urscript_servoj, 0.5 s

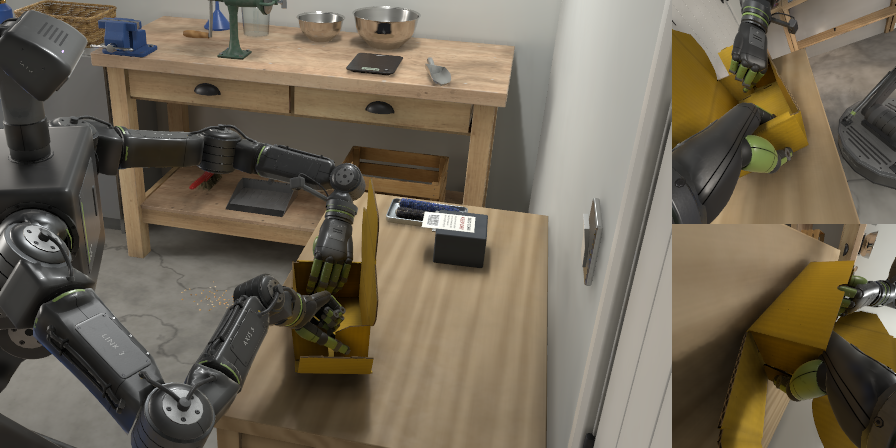R joints 56 46 -72 118 31 -53 -25, 518 -109 35, 74 -21 -64, 14 98 -16, 0, tips 14 37 124, 17 51 125, 6 45 63, -10 43 56, -22 42 51. L joints 75 29 -80 60 122 -84 -66, 495 109 28, -30 -5 -95, 13 99 -9, 4, tips 14 -44 123, 21 -63 124, 4 -64 123, -12 -63 121, -27 -65 109. Torso joints 342. Base. Camera 307 -1212 871, 15 87 -47, 99 -16 3
servoj([0.9768, 0.7979, -1.2486, 2.0574, 0.5430, -0.9267, -0.4372]) # right
rq_move(255) # right
set_thumb([0.014, 0.037, 0.124]) # right
set_index([0.017, 0.051, 0.125]) # right
set_middle([0.006, 0.045, 0.063]) # right
set_ring([-0.010, 0.043, 0.056]) # right
set_little([-0.022, 0.042, 0.051]) # right
servoj([1.3099, 0.4987, -1.4007, 1.0540, 2.1349, -1.4582, -1.1494]) # left
rq_move(243) # left
set_thumb([0.014, -0.044, 0.123]) # left
set_index([0.021, -0.063, 0.124]) # left
set_middle([0.004, -0.064, 0.123]) # left
set_ring([-0.012, -0.063, 0.121]) # left
set_little([-0.027, -0.065, 0.109]) # left
set_torso([0.342])
set_base([0.000, 0.000, 0.0000])

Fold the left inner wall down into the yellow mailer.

servoj([1.0426, 0.8109, -1.2240, 2.0902, 0.6295, -0.9816, -0.4569]) # right
rq_move(207) # right
set_thumb([0.015, 0.023, 0.124]) # right
set_index([0.015, 0.068, 0.125]) # right
set_middle([0.006, 0.045, 0.066]) # right
set_ring([-0.010, 0.040, 0.061]) # right
set_little([-0.022, 0.040, 0.055]) # right
servoj([1.2939, 0.4796, -1.4035, 1.0096, 2.1408, -1.4718, -1.1561]) # left
rq_move(255) # left
set_thumb([0.018, -0.069, 0.110]) # left
set_index([0.020, -0.052, 0.120]) # left
set_middle([0.004, -0.062, 0.123]) # left
set_ring([-0.012, -0.060, 0.120]) # left
set_little([-0.028, -0.066, 0.109]) # left
set_base([0.000, 0.000, 0.0003])
